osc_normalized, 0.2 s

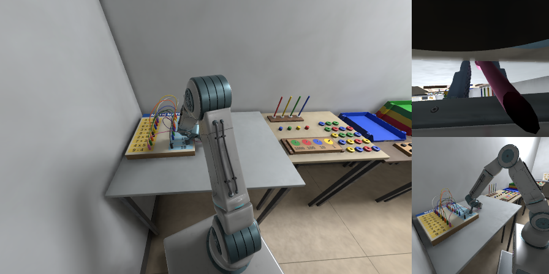R 527 -163 18, 2 -75 -67, 100 3 0, 26. Base. Head -23 43. Camera 0 117 588, 67 -29 -68, -39 -92 0

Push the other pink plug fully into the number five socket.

[0.000, 0.000, 0.000, 0.000, 0.000, 0.000, 1.00, 0.000, 0.000, 0.000, 0.000, 0.000]
